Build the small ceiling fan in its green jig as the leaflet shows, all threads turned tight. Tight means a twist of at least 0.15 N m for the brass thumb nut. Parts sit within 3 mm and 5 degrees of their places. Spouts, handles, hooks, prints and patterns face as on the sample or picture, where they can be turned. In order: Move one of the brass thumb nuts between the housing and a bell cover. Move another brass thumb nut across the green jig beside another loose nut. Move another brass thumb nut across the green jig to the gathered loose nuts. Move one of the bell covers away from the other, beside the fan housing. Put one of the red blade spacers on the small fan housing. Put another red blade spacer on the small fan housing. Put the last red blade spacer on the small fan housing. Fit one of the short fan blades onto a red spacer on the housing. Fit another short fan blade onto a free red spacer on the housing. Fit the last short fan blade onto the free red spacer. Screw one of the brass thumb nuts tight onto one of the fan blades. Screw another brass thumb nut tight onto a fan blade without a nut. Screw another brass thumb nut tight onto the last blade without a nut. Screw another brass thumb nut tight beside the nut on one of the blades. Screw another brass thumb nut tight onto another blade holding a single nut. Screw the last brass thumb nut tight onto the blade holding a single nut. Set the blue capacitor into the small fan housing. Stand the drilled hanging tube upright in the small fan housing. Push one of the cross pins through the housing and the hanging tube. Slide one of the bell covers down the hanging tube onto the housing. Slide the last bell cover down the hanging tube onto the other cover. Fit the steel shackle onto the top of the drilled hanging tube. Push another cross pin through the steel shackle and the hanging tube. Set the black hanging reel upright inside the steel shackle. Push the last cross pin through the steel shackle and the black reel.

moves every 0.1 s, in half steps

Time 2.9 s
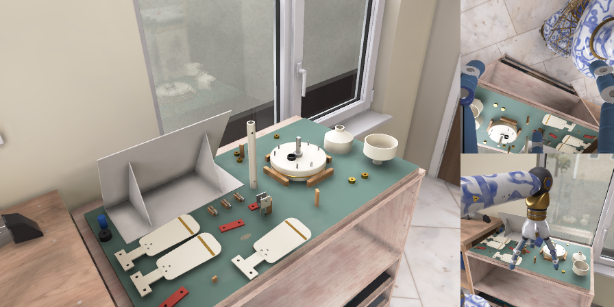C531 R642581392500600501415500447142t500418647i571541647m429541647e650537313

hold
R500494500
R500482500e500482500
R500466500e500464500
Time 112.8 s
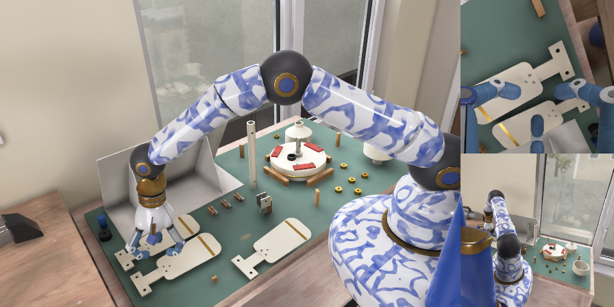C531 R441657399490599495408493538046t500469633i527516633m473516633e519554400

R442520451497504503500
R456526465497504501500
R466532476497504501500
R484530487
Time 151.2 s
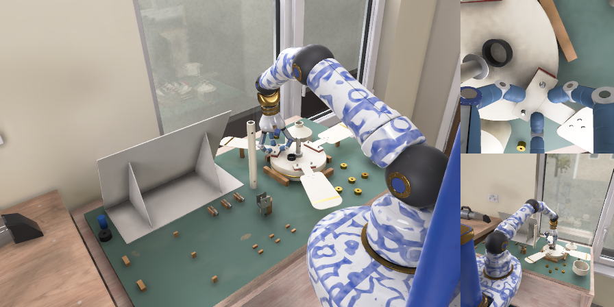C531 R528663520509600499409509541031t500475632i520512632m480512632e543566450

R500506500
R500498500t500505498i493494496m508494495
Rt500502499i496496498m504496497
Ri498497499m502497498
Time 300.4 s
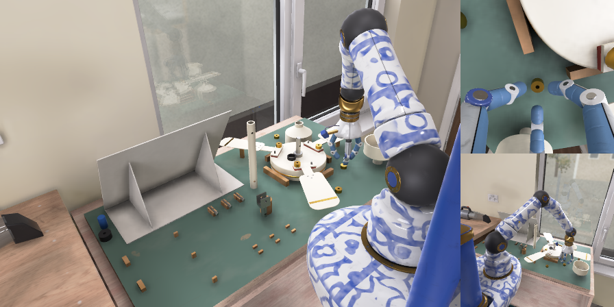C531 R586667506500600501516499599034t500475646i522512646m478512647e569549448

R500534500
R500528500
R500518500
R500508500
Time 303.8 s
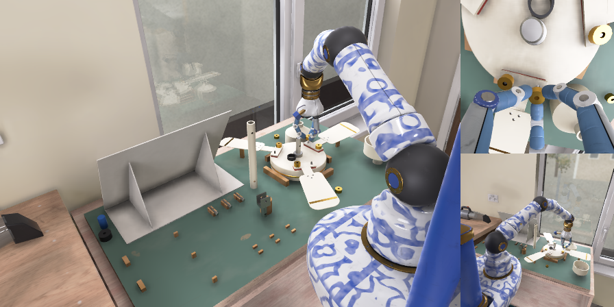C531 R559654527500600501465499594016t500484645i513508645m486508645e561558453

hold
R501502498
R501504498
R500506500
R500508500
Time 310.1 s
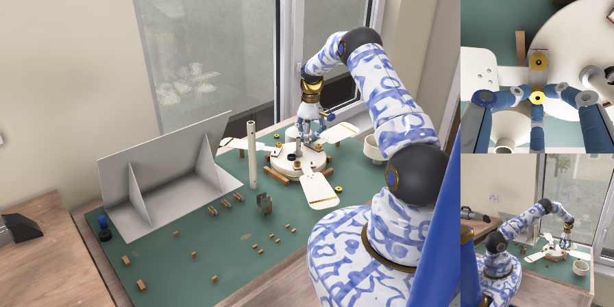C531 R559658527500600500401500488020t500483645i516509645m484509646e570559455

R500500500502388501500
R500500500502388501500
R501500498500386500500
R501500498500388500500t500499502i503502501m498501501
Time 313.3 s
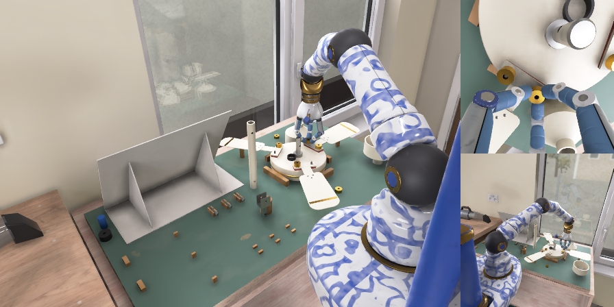C531 R559658527499600501441499581015t500484645i513507645m487508645e563559454

R503496497498612499500
R503496497498612499500
R503498497498612499500m515487490
R501498496500612500500
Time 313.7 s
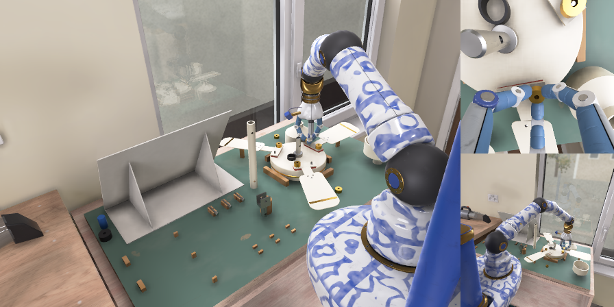C531 R559658527500600501520499598015t500483645i514507645m487508645e558560453

R501496496500612500500i483491489m514487490
R501496496498612499500
R501498498498612499500e469514497
R499496497498612499500
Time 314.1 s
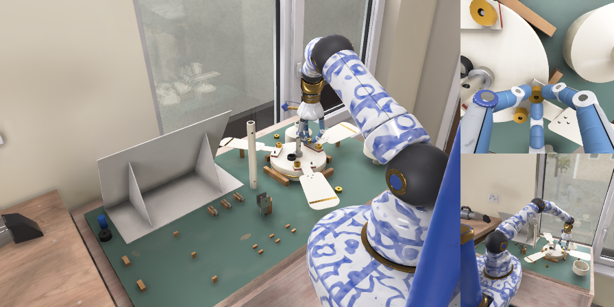C531 R559658527499600501580500560015t500483645i513507645m487507645e553562453

R499496497500614500500
R499496497500612500500
R499496497500612500500
R498496499498610499500
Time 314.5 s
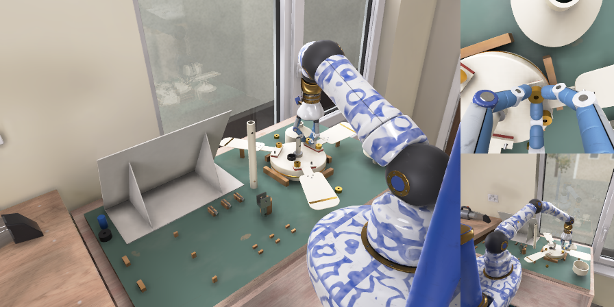C531 R559658527499600501596501471015t500483645i513507645m486507645e548565452

R498496499498612499500
R498496499501612498500t500510495i488492493m512491492
R500496500501614498500t500503499i496497498m504497498
R499496502500604500500t500499500i501500500m499500500
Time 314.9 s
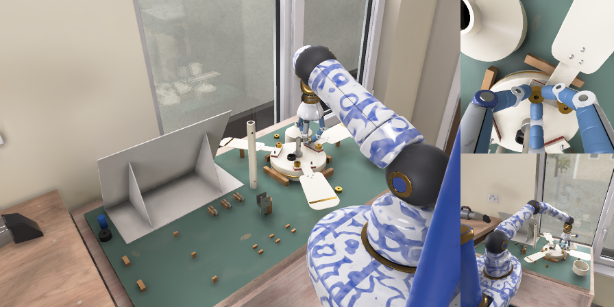C531 R559658527500600501543501410016t500483645i513507645m486507646e544568451

R499498502500564500500t500499500i501501500m499500500
R500498500500524500500t500498499
Rt500499500i500500499m500499499
hold
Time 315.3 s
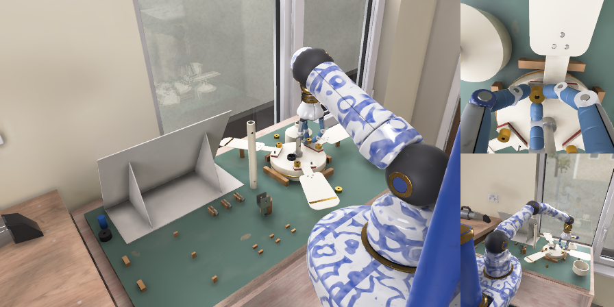C531 R559657527500600501516501401021t500481645i515509645m484508646e543568451

hold
Rt500501500m501499499
hold
R500502500
hold
Rm502499499
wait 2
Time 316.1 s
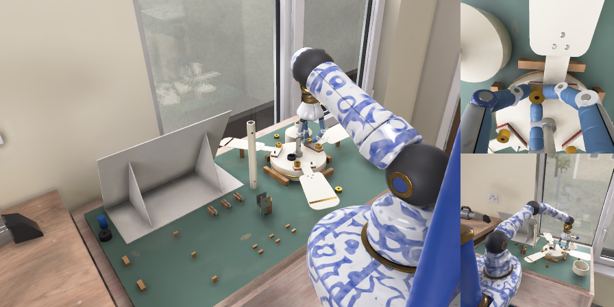C531 R559658527500600501516501401020t500482645i515509645m484508645e543569451

R503500499500454500500
R503498499500408500500e510492502
R500498500500390500500m502499500
R500500500500390500500
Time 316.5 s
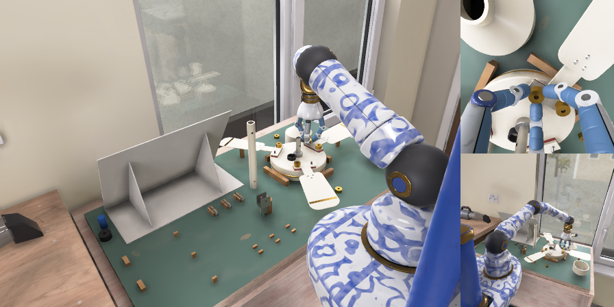C531 R559658527500600500564500423020t500481646i515509645m484507645e545567452

R500500500502388501500
R500498500502388501500
R500498500500388500500
R500498500500386500500m502501500
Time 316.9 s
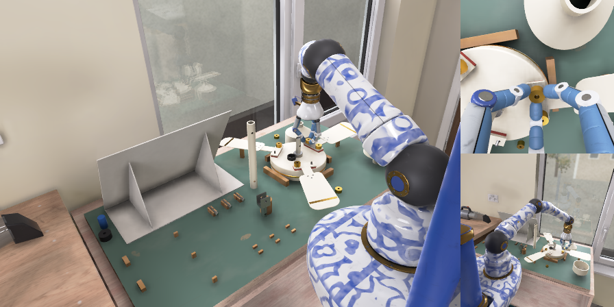C531 R559658527500600501600500505020t500481646i515509645m485507646e549564452

R500500500500386500500i499499500
R500500500500388500500
R500500500499388502500m500500499
R501498498499390502500
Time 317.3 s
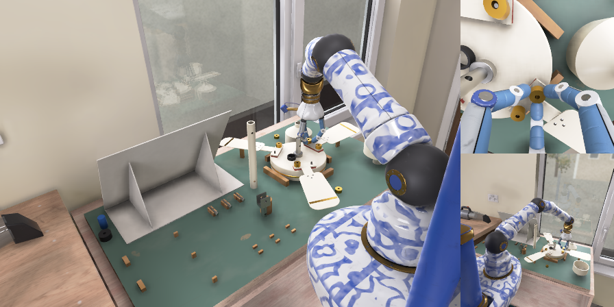C531 R559658527500600501564500577020t500481646i515510645m485508646e554562453

R500498500500388500500i499498499
R498500499500388500500
R500500500500388500500i498497499e518496503
R503500499500388500500
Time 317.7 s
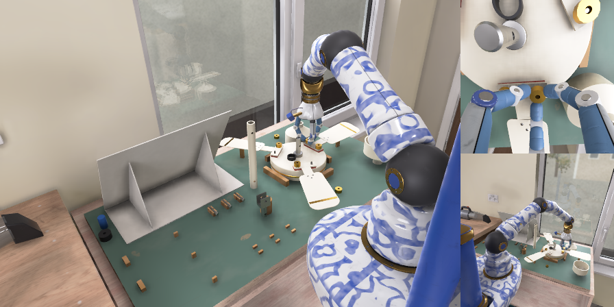C531 R559658527500600501487499599020t500482645i515509645m485508645e559560453

R501500498500386500500
R501500498499386502500i498497499m500500501
R501498498499388502500
R500498500500390500500i498496498
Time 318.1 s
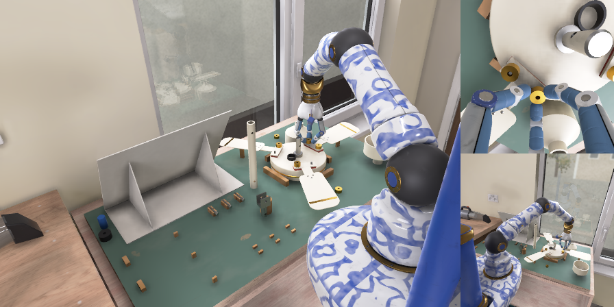C531 R559658527500600500418499557021t500482645i515510645m483508646e565559454

R500500500502388501500
R502500501502388501500m501500499
R502498501500390500500
R500498500500388500500
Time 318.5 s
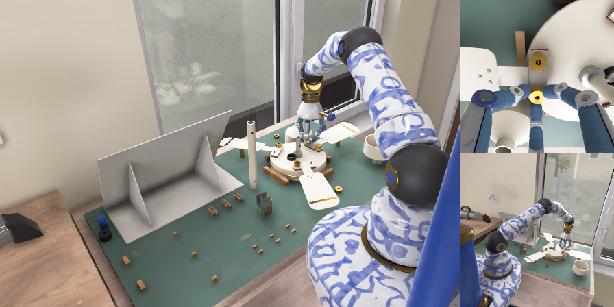C531 R559658527500600501401500488020t500482645i514509644m483508646e570559455

R501500498500388500500m502500499
R503500499502388501500
R502500501502386501500
R500500500500388500500t500500501i504502502m500502501
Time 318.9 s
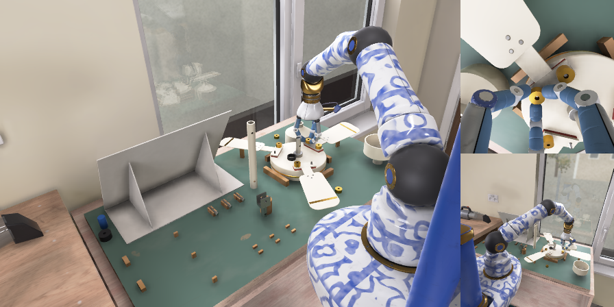C531 R559658527500600501451501413019t500482645i514508644m483507646e576560455

R500500500500388500500t500502501i504503502m499503501
R500500500500396500500t500503501i504503502
R500500500500436500500t500504500
R498500499500476500500t500504498i494497498m507496497
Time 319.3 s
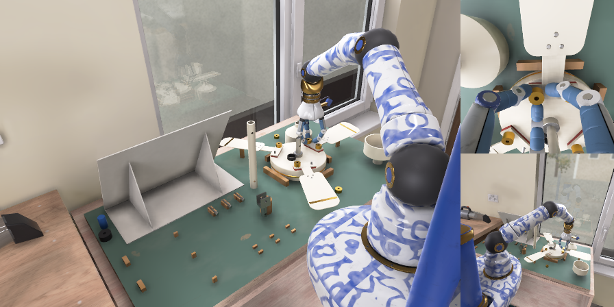C531 R560658527500600501509501400023t500483647i518510646m482510647e580561456

Rt500510494i486492493m515491492
Rt500515492i480489489m521488488
R501498498499508502500t500511494i489494494m514491492
R501498498500546500500t500510495i491495495m512492493
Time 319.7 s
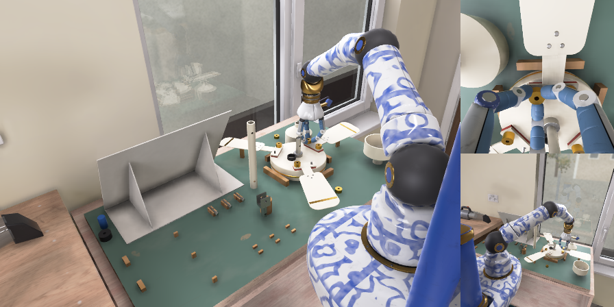C531 R559658527500600500507500400015t500484646i513506644m486509645e580561456

R501498498500588500500t500512494i489495494m514491492
R498498499500608500500t500513493i487494493m515489491
R500498500500612500500t500514493i485494492m516488490
R500498500500614500500
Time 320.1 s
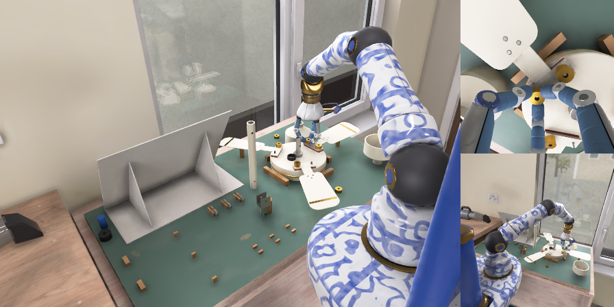C531 R559658527499600501431500427015t500485645i513506644m486509645e576560455

R500498500498612499500e467496496
R500498500498610499500
R500498500498610499500
R500498500500614500500m515486490
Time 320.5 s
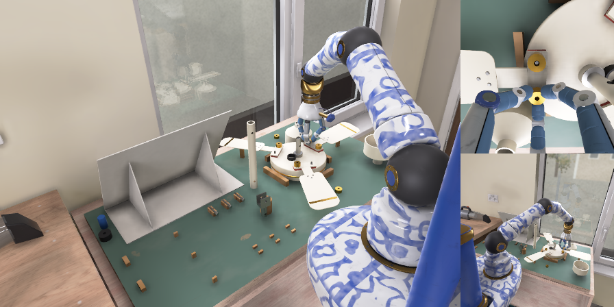C531 R559658527499600500400499501015t500485645i513506644m486509645e570559455

R500498500501612498500
R502498501499612497500
R502498501498612499500
R502498501500612500500
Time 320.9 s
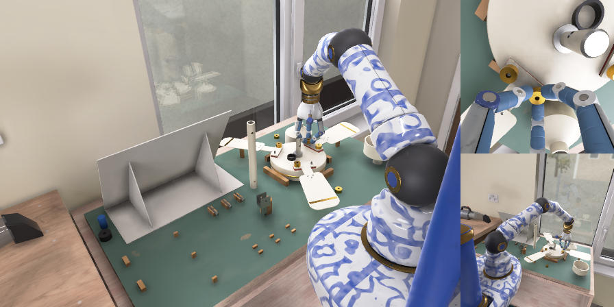C531 R559658527500600500426500567015t500485645i514506644m486509645e564559454

R502498501500612500500
R504498501500612500500
R504498501500612500500
R504498500498614499500i484495491m513486490
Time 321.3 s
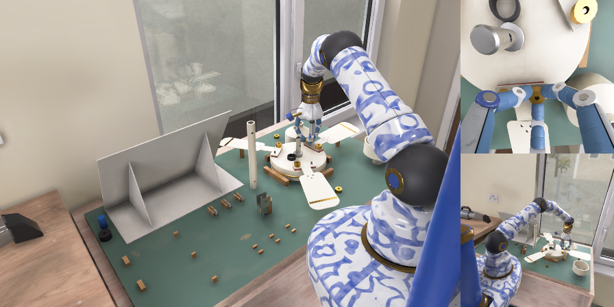C531 R559658527499600501510499600015t500485646i514506644m487509645e559560453

R504498500498614499500
R504498500501612498500
R503498497501612498500
R503498497500612500500
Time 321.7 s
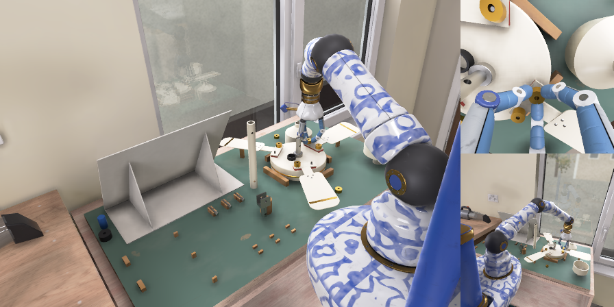C531 R559658527500600501580500560015t500484646i513506644m486508645e554562453

R503498497498612499500
R503498497498612499500
R503498497500612500500
R503498497500614500500m513486490e474514496
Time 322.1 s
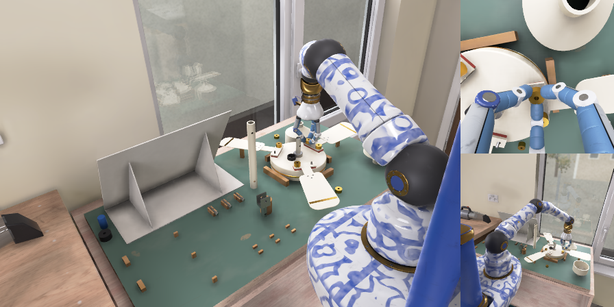C531 R559658527499600501600501493015t500484646i513506644m486508645e550564452

R501498496498614499500
R501498496498612499500
R501498496500610500500t500511495i489496494m511490493
R501498498500610500500t500504498i496498498m504496498
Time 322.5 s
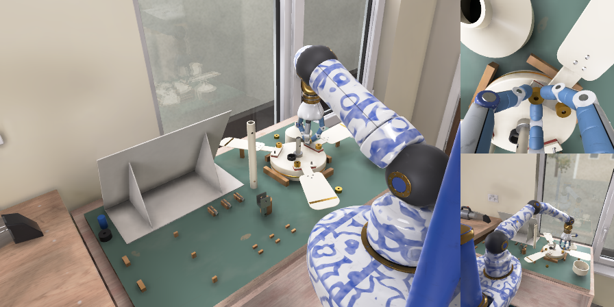C531 R559658527499600501554501416015t500484646i513506644m485507646e545567452

R499498497498606499500t500499500i501500500m500501500
R499498497498568499500t500499500i501501500m499500500
Rt500498500i502501500m499500500
R500498500500504500500
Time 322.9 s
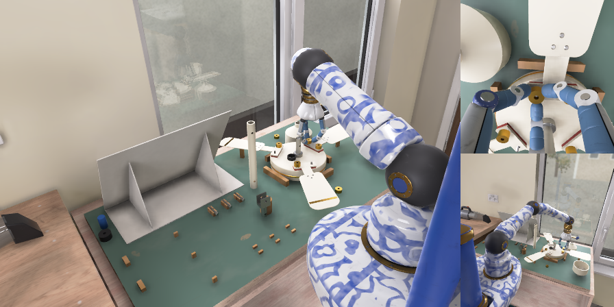C531 R559658527500600501516501401020t500481646i515507644m484509646e543569451

R500500500m499500499
hold
R500500500500492500500
R500500500500454500500
R500500500500412500500
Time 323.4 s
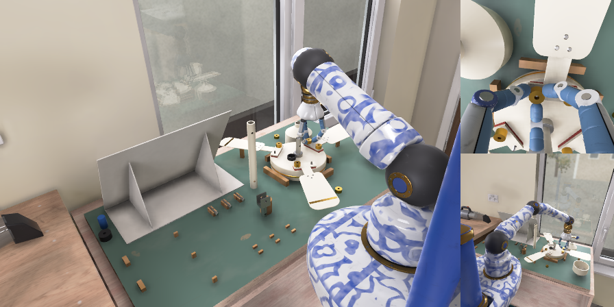C531 R559658527500600501529501404021t500481646i516507644m483509645e544568452

R500498500500390500500i499500500
R501498498500388500500
R500500500502388501500e513488501
R500500500502390501500
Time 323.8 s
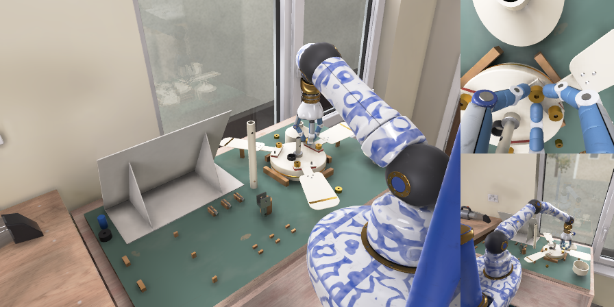C531 R559658527500600501590501456021t500481646i515508645m483509645e547565452

R500500500500388500500
R501498498500388500500i499499499
R500500500500386500500
R498500499500388500500i498498499
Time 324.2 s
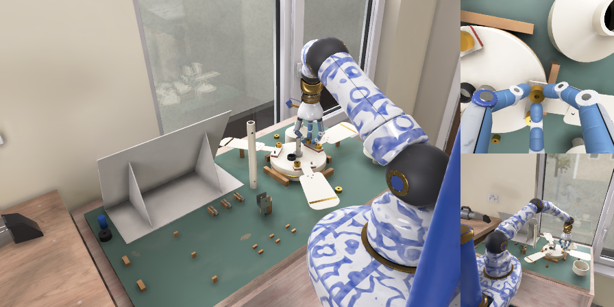C531 R559658527500600501596500526022t500481646i515509645m483509645e551563452

R500500500500390500500
R500500500499388502500i498497499
R500500500499388502500i498497499
R501498498500388500500i498496499
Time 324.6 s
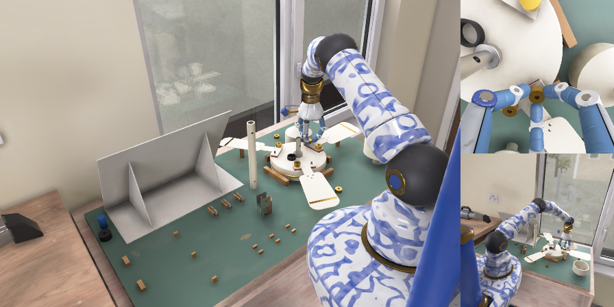C531 R559658527500600501546500589021t500481646i515509644m483509645e557561453

R501498498500388500500
R501500498500388500500i497496499
R501500498500388500500i497496498
R501500498500386500500i497495498
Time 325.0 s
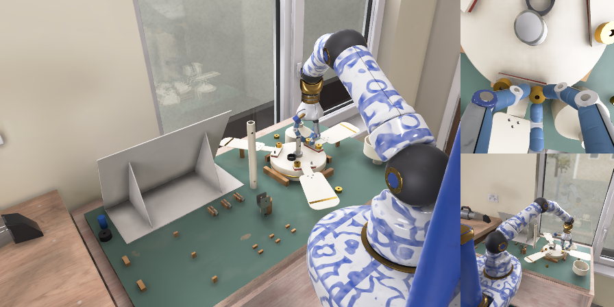C531 R559658527500600501456499590021t500481646i515508645m483509645e562559454

R503500499500388500500
R503498499499388502500e521498502
R502498501499388502500
R502500501500388500500i497497498
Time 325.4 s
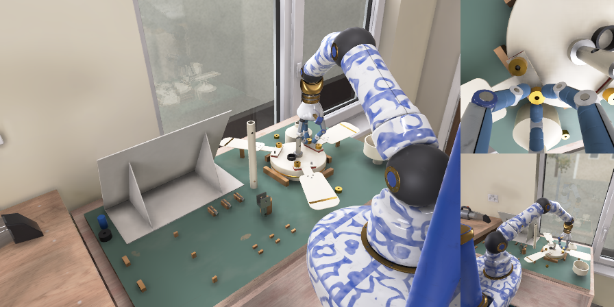C531 R559658527500600500408499539021t500481646i515507644m483509645e567559454

R503500499502386501500
R503500499502386501500
R502498501500388500500i497496498
R501500503500388500500
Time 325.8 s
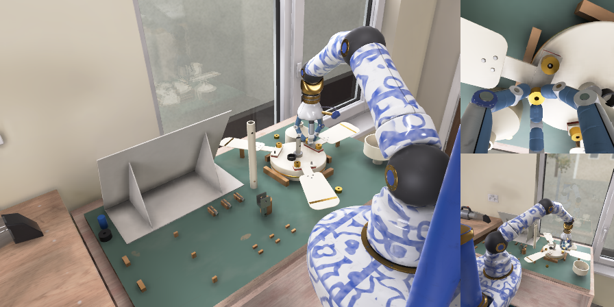C531 R559658527500600501410500457020t500481646i514506644m483509645e572559455

R499500502502388501500m501500500
R500500500502390501500t500502501i503502502m500501502
R500500500500388500500t500504500i504503502m502500501
R500500500500394500500t500505500i504503502m503500501
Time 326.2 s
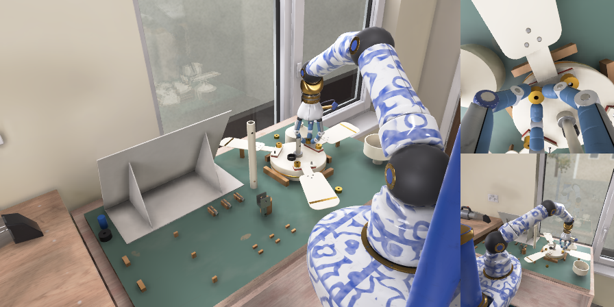C531 R559658527500600501470501405021t500482647i515508645m482509646e578560456

R500500500500434500500t500500499m504498500
Rm502499500
Rt500507497i493497497m508496496
Rt500513495i487493494m513494493
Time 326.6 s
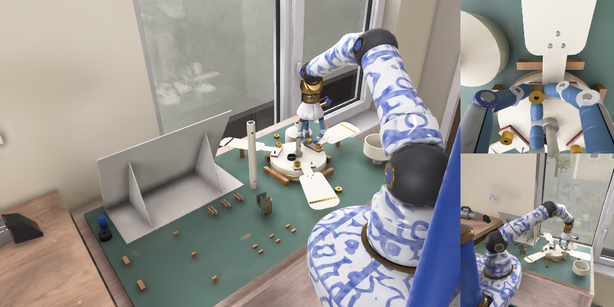C531 R559658527500600501509501400020t500482646i517509646m485508647e580561456

R500500500499508502500t500510497i492496497m508496496
R501500498500546500500t500510496i494496497m509494495
R501500498500588500500t500511495i492495496m511492493
R501500498500608500500t500512494i489494494m513491492
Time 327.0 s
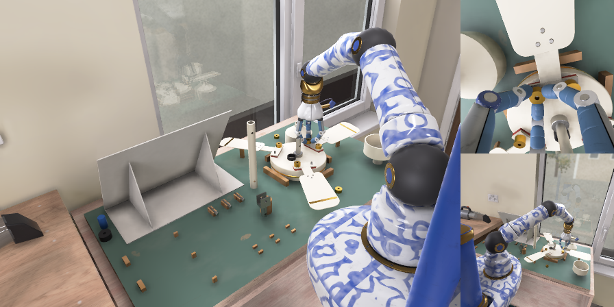C531 R559658527500600501477501403016t500484646i514507645m486509646e578561456

R501498498500614500500t500514493i487494493m514490491
R500498500498614499500t500515493i485493492m516488490
R500498500498612499500t500516492i485493491m517488489
R500498500500612500500m517487489
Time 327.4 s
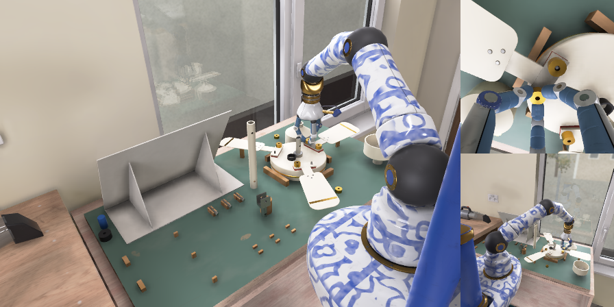C531 R559658527500600501413500452015t500485646i514507644m486509646e573560455

R500498500500612500500t500515492i484492491
R500498500498614499500
R500498500498612499500
R502498501500612500500
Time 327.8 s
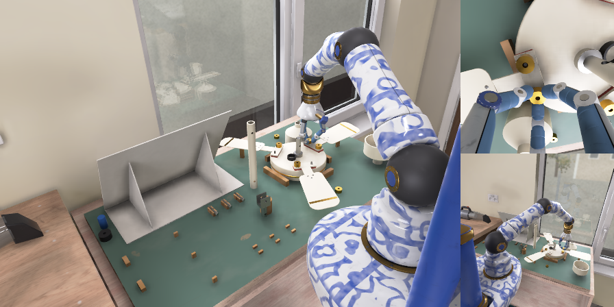C531 R559658527500600500405500531015t500486646i514507644m486509646e567559454

R502498501500612500500
R502498501500614500500i484493491m516486489
R502498501498614499500
R502498501498612499500e467506496
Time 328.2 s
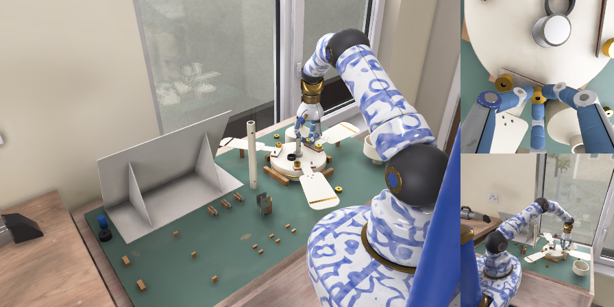C531 R559658527499600501450499587015t500486646i514507645m487509646e562560454

R502498501501610498500
R502498501501612498500
R502498501500612500500i483493491m515485489
R504498500500612500500
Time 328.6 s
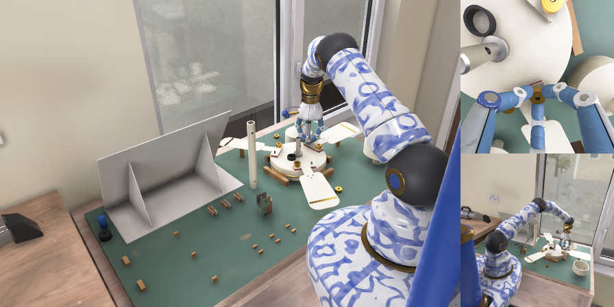C531 R559658527500600501529500596015t500485646i514507645m486509646e556561453

R504498500498614499500
R504498500498612499500
R503498499501610498500
R503498497501612498500
